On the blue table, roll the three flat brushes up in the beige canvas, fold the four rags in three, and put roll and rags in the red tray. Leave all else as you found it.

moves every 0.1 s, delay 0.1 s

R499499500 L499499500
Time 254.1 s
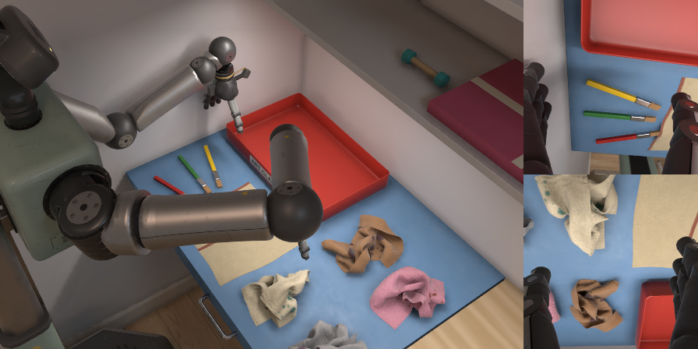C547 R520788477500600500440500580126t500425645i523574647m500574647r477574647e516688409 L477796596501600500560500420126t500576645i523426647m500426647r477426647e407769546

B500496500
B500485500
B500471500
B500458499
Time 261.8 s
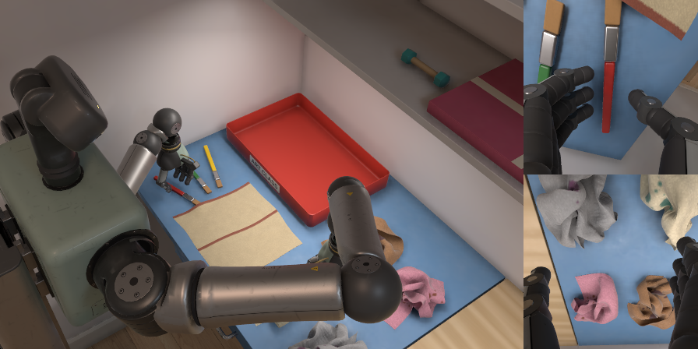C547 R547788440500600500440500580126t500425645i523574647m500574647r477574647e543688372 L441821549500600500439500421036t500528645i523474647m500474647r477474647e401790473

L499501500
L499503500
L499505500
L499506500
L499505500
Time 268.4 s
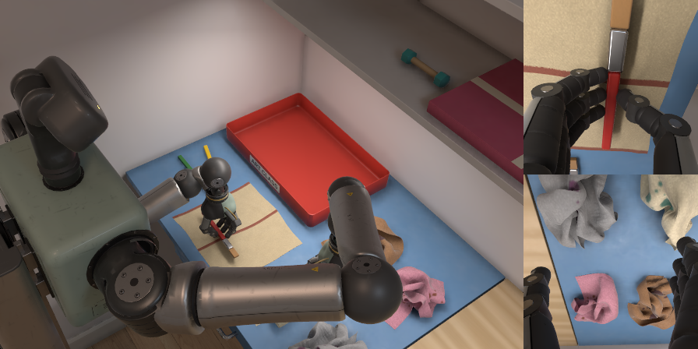C547 R547789439500600500440500580126t500425645i523574647m500574647r477574647e543688372 L476824506500600501417501445009t500515645i523488647m500488647r477488647e399791466

L499499501
hold
L499502501
L499504501
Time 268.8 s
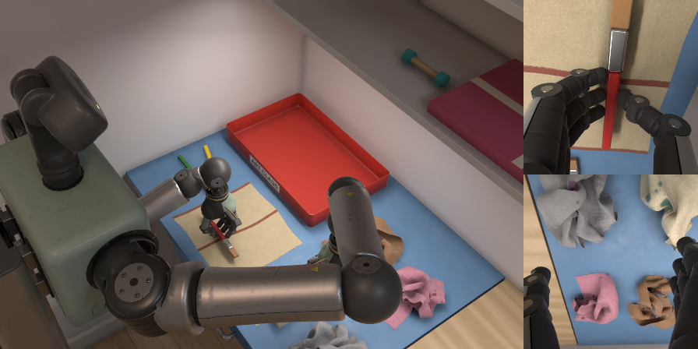C547 R547788439500600500440500580126t500425645i523574647m500574647r477574647e543688372 L476824506501600500417501445009t500515645i523488647m500488647r477488647e399791466

L498505501m500505498r500505498
L498505501499500500500
L499505500
hold
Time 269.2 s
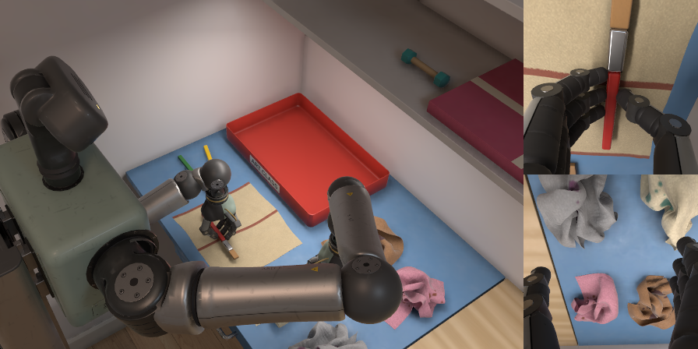C547 R547788439500600500440500580126t500425645i523574647m500574647r477574647e543688372 L476827507500600499417500445009t500515645i523488647m500489647r477488647e399791466

L499500500
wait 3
Lt500494498i500503499m500503499r500504499
Lt500498500i500501500m500501500r500501500
Lt500501500i500499500m500499500r500499500
hold
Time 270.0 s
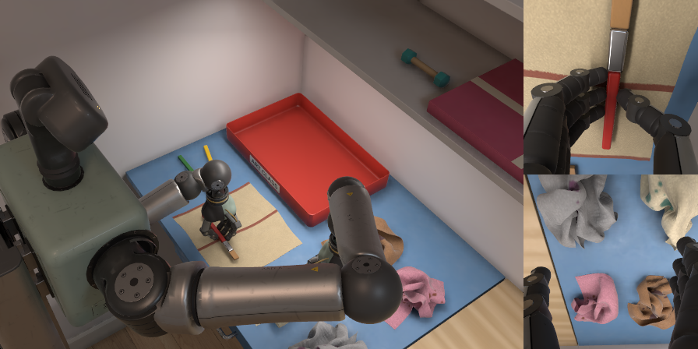C547 R547789439500600500440500580126t500425645i523574647m500574647r477574647e543688372 L476827507500600500417500445011t500516645i523488647m500488647r477488647e399791466

Lt500501500i500499500m500499500r500499500
Li500499500m500499500r500499500
Lt500503500i500497500m500497500r500497500
Lt500507500i500492500m500492500r500492500
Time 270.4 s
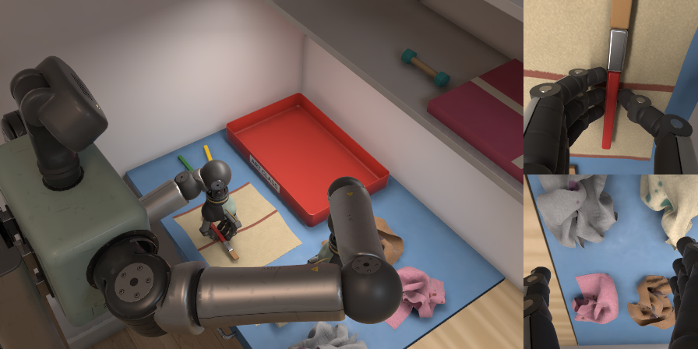C547 R547789439500600500440500580126t500425645i523574647m500574647r477574647e543688372 L476827507500600500417500445014t500517645i523486647m500486647r477486647e399791466

Lt500510500i500490500m500490500r500490500
Li500491500m500491500r500491500
Lt500504500
Lt500502500
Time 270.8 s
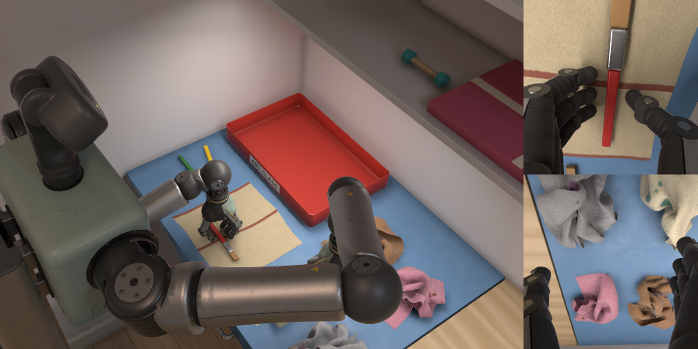C547 R547789439500600500440500580126t500425645i523574647m500574647r477574647e543688372 L476827507500600500417500445032t500526645i523476647m500476647r477476647e399791466

hold
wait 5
L498494501501501499500
L498489502
L497485504502500498500
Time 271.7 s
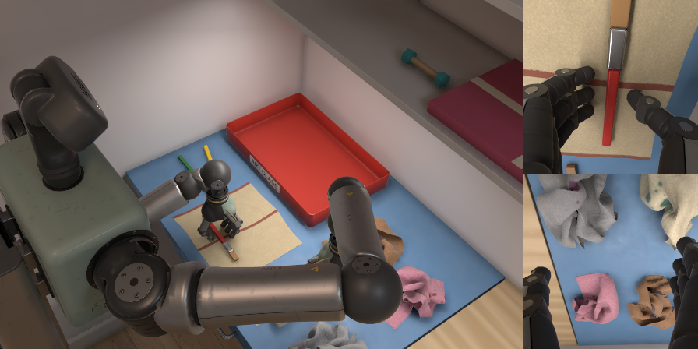C547 R547789439500600500440500580126t500425645i523574647m500574647r477574647e543688372 L476825507501600501416501445034t500527645i523475647m500475647r477475647e399791466

L496485507503500497500
L494490512502500498500
L492495518
L490498526
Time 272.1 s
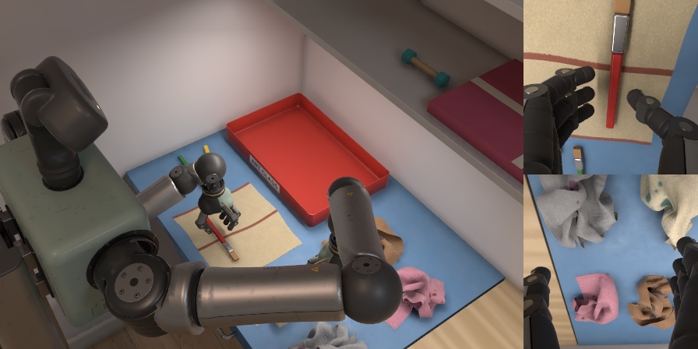C547 R547788439500600500440500580126t500425645i523574647m500574647r477574647e543688372 L474820511504600503416505445034t500527645i523475647m500475647r477475647e399791466

L488498533500499500500
L486498540
L484499543
L484499546
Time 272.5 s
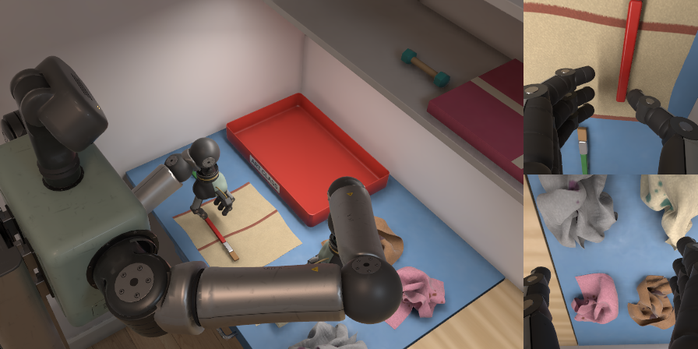C547 R547789439500600500440500580126t500425645i523574647m500574647r477574647e543688372 L469820526504600503417505445034t500527645i523475647m500475647r477475647e402790470

L483498548500499500500
L482498548
L482499545
L483499541501499500500
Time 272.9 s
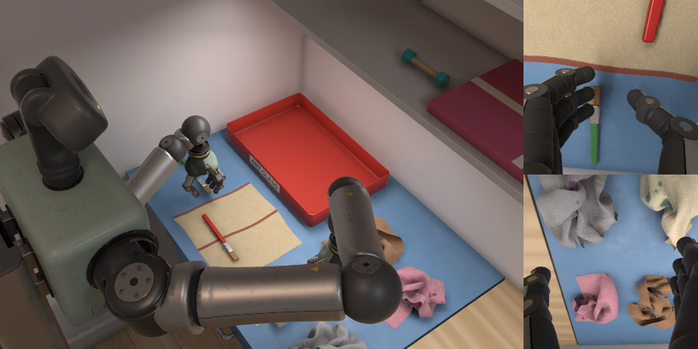C547 R547789440500600500440500580126t500425645i523574647m500574647r477574647e543688372 L461820547504600502417504444034t500527645i523475647m500475647r477475647e407789479

L484499537
L486502533499500501500
L487505528498500503500
L490506521
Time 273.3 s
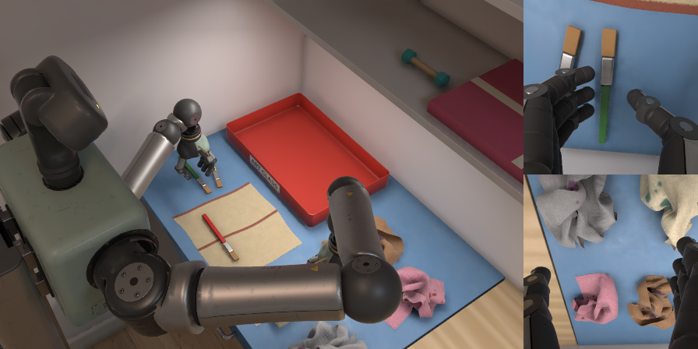C547 R547788439500600500440500580126t500425645i523574647m500574647r477574647e543688372 L455821562502600501418503443034t500527645i523475647m500475647r477475647e409788489

L492505514499500502500
L495503506
hold
hold
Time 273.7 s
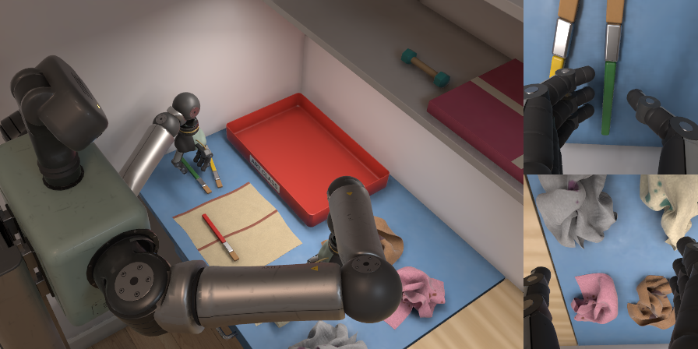C547 R547788440500600500440500580126t500425645i523574647m500574647r477574647e543688372 L452823567500600500418500443034t500527645i523475647m500475647r477475647e408787492

hold
hold
L500501500
L500504499
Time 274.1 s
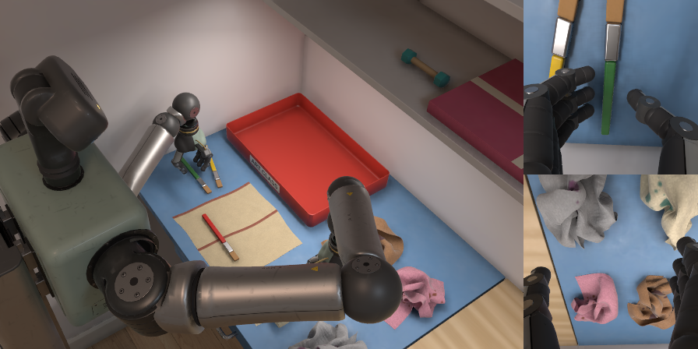C547 R547788440500600500440500580126t500425645i523574647m500574647r477574647e543688372 L452823567500600500418500443034t500527645i523475647m500475647r477475647e408787492

L500505499500499500500
L499505499
L499505500
L500505500
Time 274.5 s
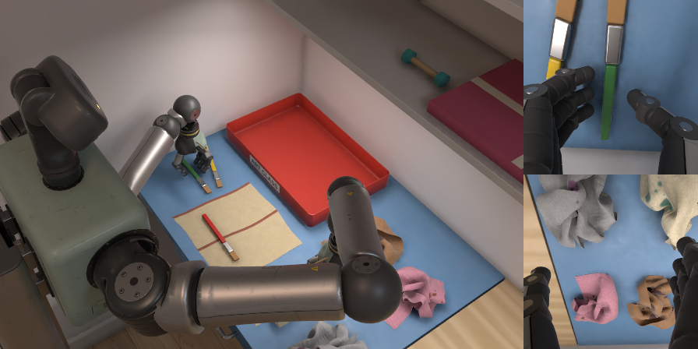C547 R547788440500600500440500580126t500425645i523574647m500574647r477574647e543688372 L452826567500600500418500443034t500527645i523475647m500475647r477475647e407787492

L500505499
L500505499
L499504499
hold
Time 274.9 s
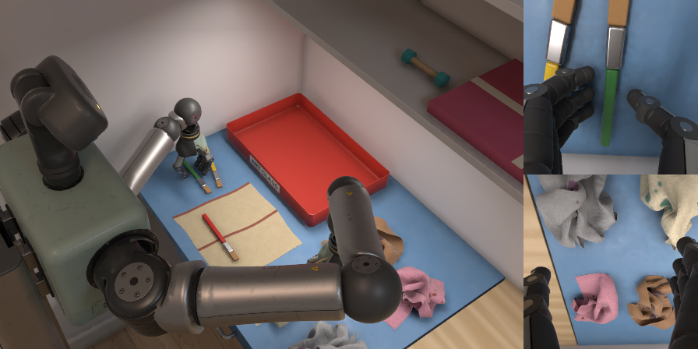C547 R547788440500600500440500580126t500425645i523574647m500574647r477574647e543688372 L452828567500600500418500443034t500527645i523475647m500475647r477475647e407787492

L499500500
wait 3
Lt500498500i500502500m500502500r500503500
Lt500494500i500506500m500506500r500506500
hold
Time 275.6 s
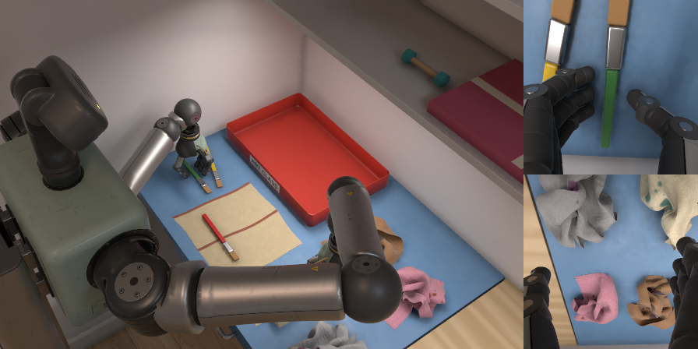C547 R547788440500600500440500580126t500425645i523574647m500574647r477574647e543688372 L452828567500600500418500443030t500525645i523477647m500477647r477477647e407787492

Lt500494500i500506500m500506500r500506500
Lt500494500i500506500m500506500r500506500
Lt500494500i500506500m500506500r500506500
Lt500494500i500506500m500506500r500506500
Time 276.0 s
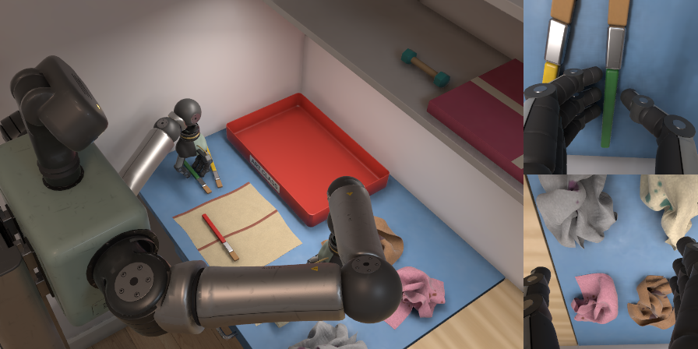C547 R547788440500600500440500580126t500425645i523574647m500574647r477574647e543688372 L452828567500600500418500443016t500518645i523484647m500484647r477484647e407787492

Lt500494500i500506500m500506500r500506500
Lt500494500i500506500m500506500r500506500
Lt500498499i500502499m500502499r500502499
L499500499t500495497i500503498m500503498r500503498
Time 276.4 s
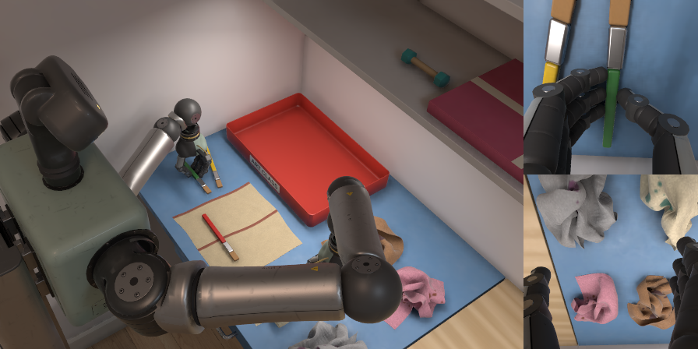C547 R547788440500600500440500580126t500425645i523574647m500574647r477574647e543688372 L452828567500600500418500443010t500516646i523488648m500488648r477488648e407787492

Lt500491496i500504498m500504498r500504498
Lt500489496i500505498m500505498r500505498
L499500500t500490496
hold
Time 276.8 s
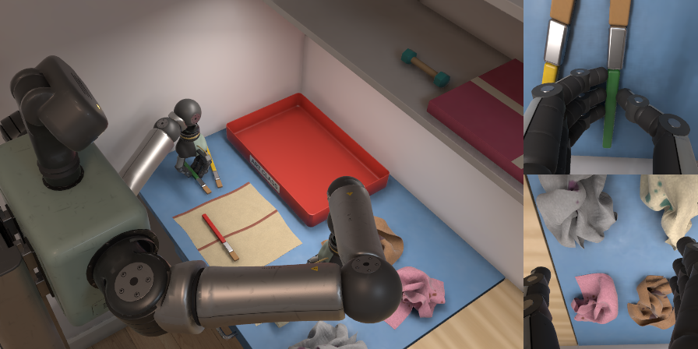C547 R547788439500600500440500580126t500425645i523574647m500574647r477574647e543688372 L452828567500600500418500443009t500515645i523488647m500488647r477488647e407787492

hold
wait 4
L499498500
L499495500
L500490499501500499500
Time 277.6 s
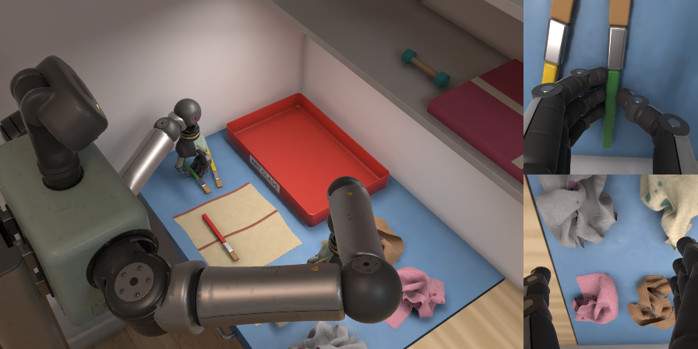C547 R547788440500600500440500580126t500425645i523574647m500574647r477574647e543688372 L452827567500600500418500443009t500515645i523488647m500488647r477488647e407787492

L501486497502500498500
L503483491502500497500
L505483486502500497500
L507489481502500498500
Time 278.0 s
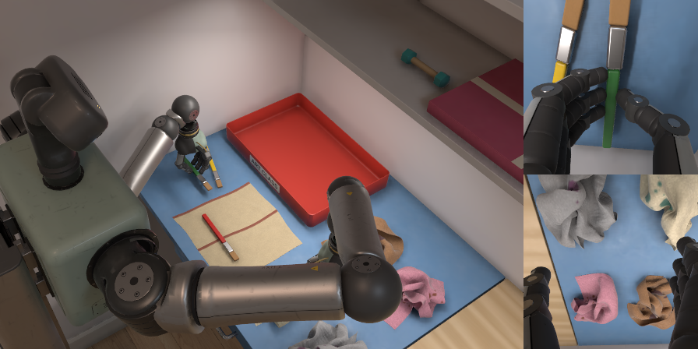C547 R547788440500600500440500580126t500425645i523574647m500574647r477574647e543688372 L454821564503600503418504443009t500515645i523488647m500488647r477488647e408788488

L508496478
L510499473
L512500467
L513500463500501500500
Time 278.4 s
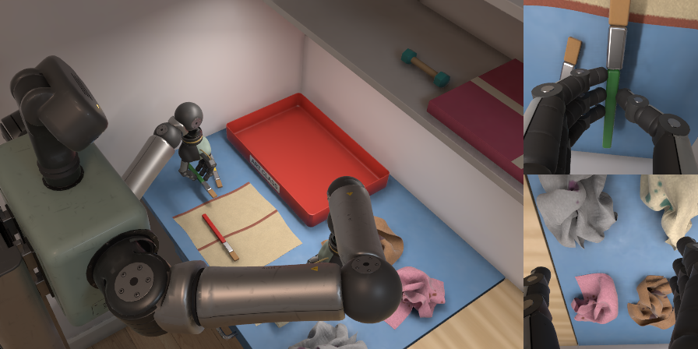C547 R547788440500600500440500580126t500425645i523574647m500574647r477574647e543688372 L459820552504600504418506443009t500515645i523488647m500488647r477488647e406789481

L513499460
L514499458
L515500458499501500500
L516500459
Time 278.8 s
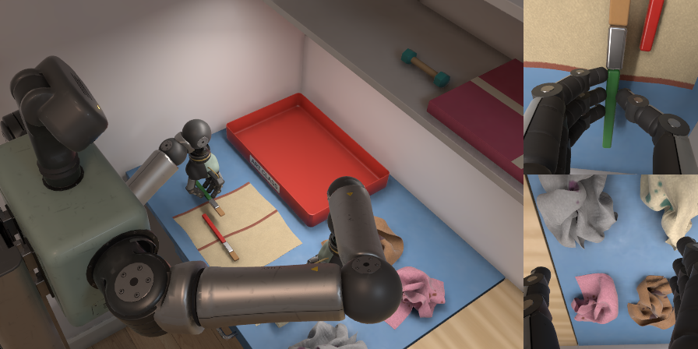C547 R547788439500600500440500580126t500425645i523574647m500574647r477574647e543688372 L466820535504600504417505444009t500515645i523488647m500488647r477488647e402790474

L516500461
L515500464
L515501468499501501500
L515505470498501502500
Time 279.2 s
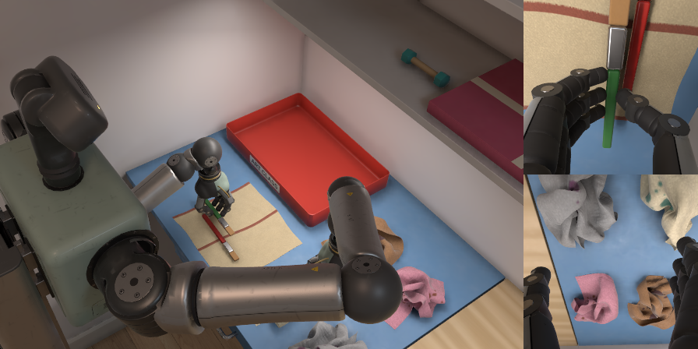C547 R547788439500600500440500580126t500425645i523574647m500574647r477574647e543688372 L474820519503600504417505444009t500515645i523488647m500488647r477488647e400791471

L515509473498500502500
L512508480498500501500
L508506486498500501500
L503503492
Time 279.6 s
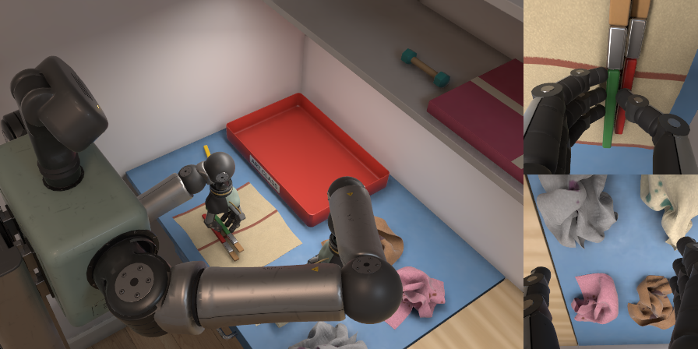C547 R547789439500600500440500580126t500425645i523574647m500574647r477574647e543688372 L479824509500600501417501445009t500515645i523488647m500488647r477488647e402790471

hold
hold
L499499501
hold
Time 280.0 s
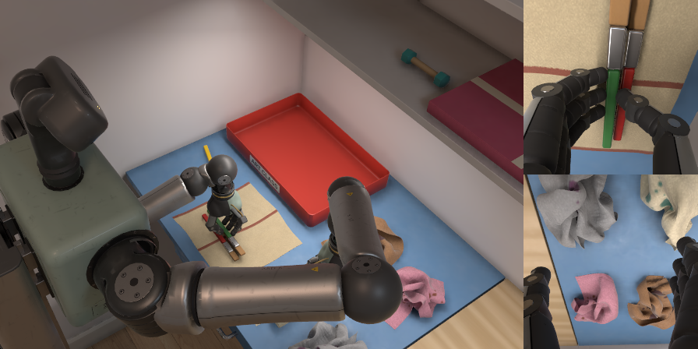C547 R547788439500600500440500580126t500425645i523574647m500574647r477574647e543688372 L480824509500600500417500444009t500515645i523488647m500488647r477488647e402790470

hold
L499499501
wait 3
L499501500
L498503500
L498504500
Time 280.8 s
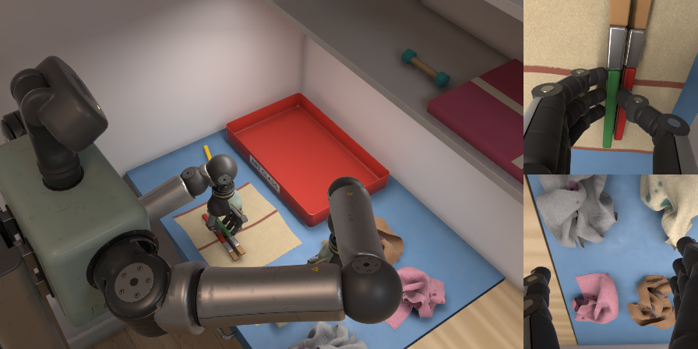C547 R547789439500600500440500580126t500425645i523574647m500574647r477574647e543688372 L480824509500600500417501444009t500515645i523488647m500488647r477488647e401791471

L498502500
hold
hold
Lt500492497i500504498m500504498r500504498
Lt500497499i500502499m500502499r500502499
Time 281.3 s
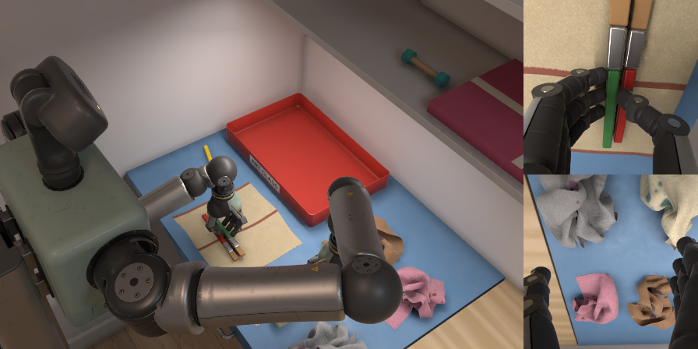C547 R547789439500600500440500580126t500425645i523574647m500574647r477574647e543688372 L480825509500600500417501444009t500515645i523488647m500488647r477488647e401791471

Lt500501500i500499500m500499500r500499500
hold
Lt500501500i500499500m500499500r500499500
Lt500501500i500499500m500499500r500499500
Lt500503500i500498500m500498500r500498500
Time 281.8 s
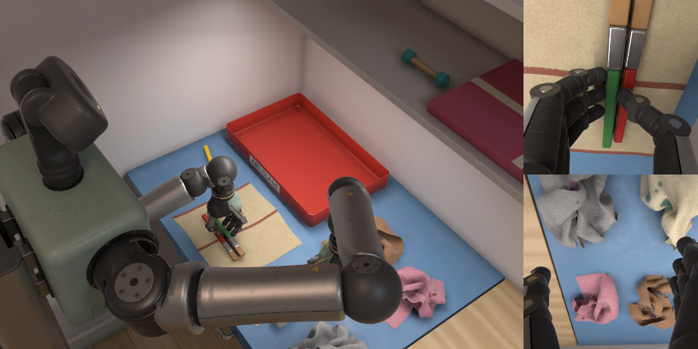C547 R547789439500600500440500580126t500425645i523574647m500574647r477574647e543688372 L480825509500600500417501444012t500516645i523486647m500487647r477487647e401791471

Lt500507500i500494500m500494500r500494500
Lt500511500i500491500m500491500r500491500
Lt500514499i500490499m500490499r500490499
Lt500513499
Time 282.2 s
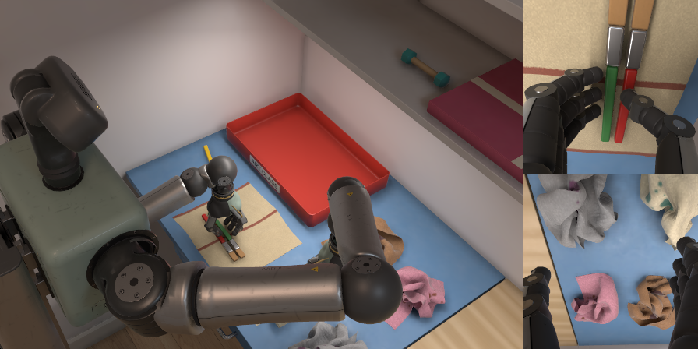C547 R547789439500600500440500580126t500425645i523574647m500574647r477574647e543688372 L480825509500600500417501444025t500523645i523480647m500480647r477480647e401791471

Lt500508500
Lt500499500i500499500m500499500
Lt500496500
Lt500495500
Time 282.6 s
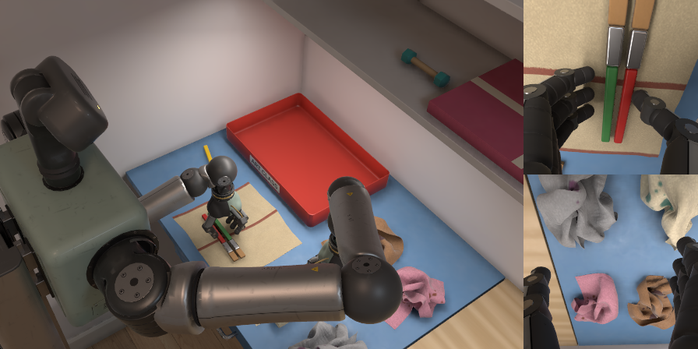C547 R547789439500600500440500580126t500425645i523574647m500574647r477574647e543688372 L480825509500600500417501444038t500531645i523475646m500475646r477475646e401791471

hold
hold
hold
L498494501500501500500e504499497
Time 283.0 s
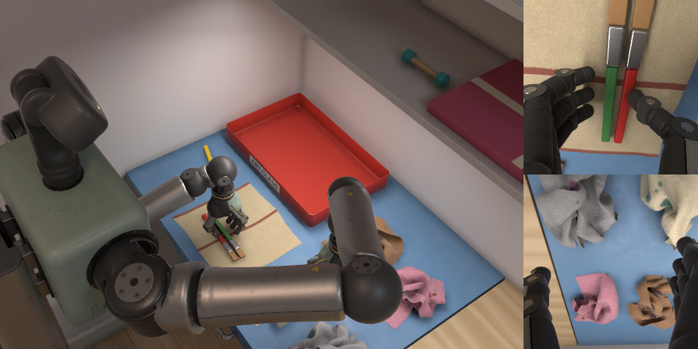C547 R547789439500600500440500580126t500425645i523574647m500574647r477574647e543688372 L480825509500600500417501444034t500527645i523475646m500475646r477475646e401791471

L498489502501501499500e504499497
L498486505502501497500
L497487509502502497500
L496491516501503498500
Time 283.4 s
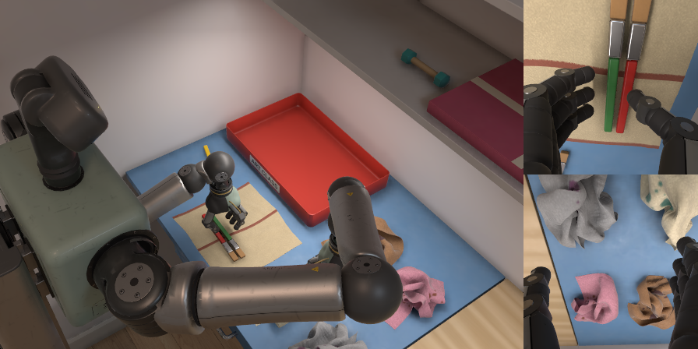C547 R547789439500600500440500580126t500425645i523574647m500574647r477574647e543688372 L479820511503600503416504446034t500527645i523475646m500475646r477475646e402790470

L495496523500504499500
L495499531500504500500
L494499537501504500500
L493499544501505500500
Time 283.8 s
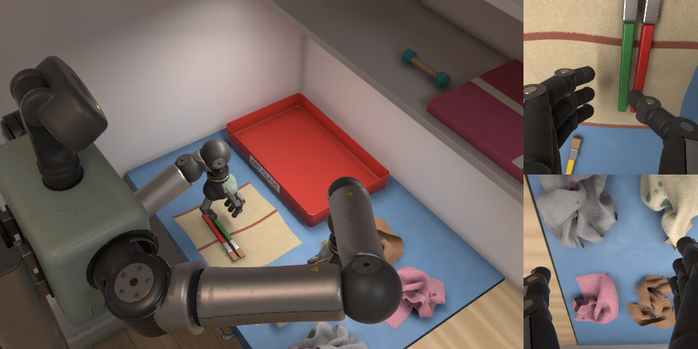C547 R547789439500600500440500580126t500425645i523574647m500574647r477574647e543688372 L477819524504600503413505452034t500527645i523475646m500475646r477475646e405790473

L492499547500505500500
L492498550500504500500
L491498551501504500500
L491499550501504500500
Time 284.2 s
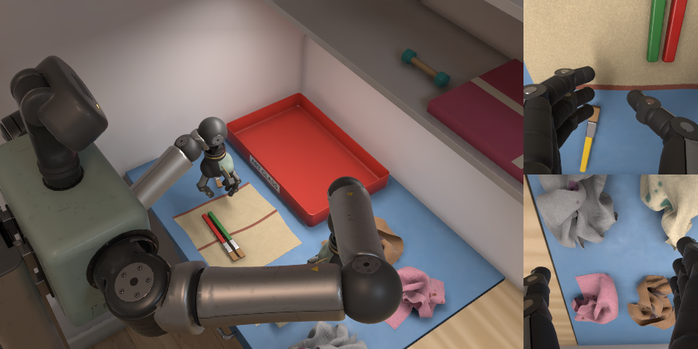C547 R547789439500600500440500580126t500425645i523574647m500574647r477574647e543688372 L473819545504600503409505458034t500527645i523475646m500475646r477475646e411788482

L491499548501505500500
L491499544501505500500
L491499540500504500500
L491502535499504501500
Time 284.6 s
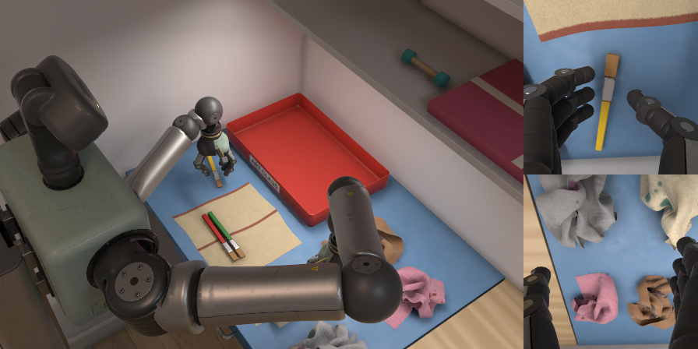C547 R547788440500600500440500580126t500425645i523574647m500574647r477574647e543688372 L469819565504600502407504464034t500527645i523475646m500475646r477475646e415784495

L492506529499504503500
L493507522499503503500
L495506515499502502500
L497503507
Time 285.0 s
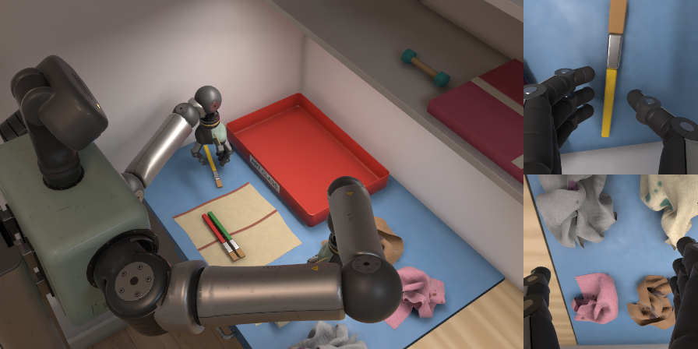C547 R547788440500600500440500580126t500425645i523574647m500574647r477574647e543688372 L467823575500600500405500469034t500527645i523475646m500475646r477475646e416781504

hold
hold
hold
hold
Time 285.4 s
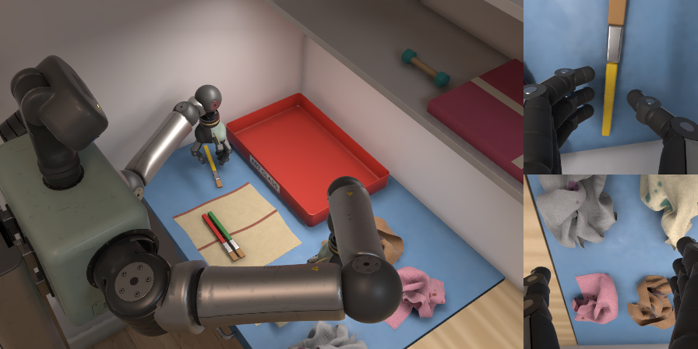C547 R547788440500600500440500580126t500425645i523574647m500574647r477574647e543688372 L466823576500600500405500469034t500527645i523475646m500475646r477475646e416781504

hold
L500500498
hold
L499499499
hold
